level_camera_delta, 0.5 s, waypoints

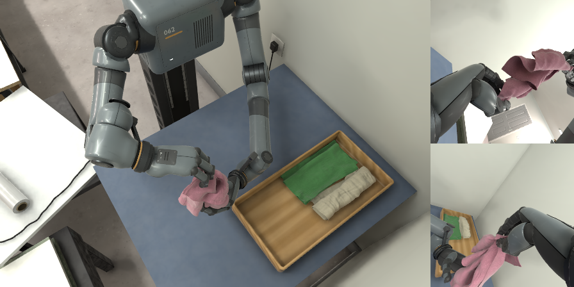R -43 691 323, 41 91 -2, 91 -41 -6, 1, tips 18 41 121, 24 58 124, 6 60 125, -13 52 121. L -45 889 345, -88 -45 -15, -16 -1 99, 20, tips 17 -29 123, 25 -65 125, 6 -66 124, -14 -65 121. Base. Camera 1938, -1 87 50, 100 1 0

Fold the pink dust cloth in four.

R500500500500500500499t502521490i499485494m500489495r500501500 L500499500500500500492t500495500i500504500m500504500r500503500 B500500499
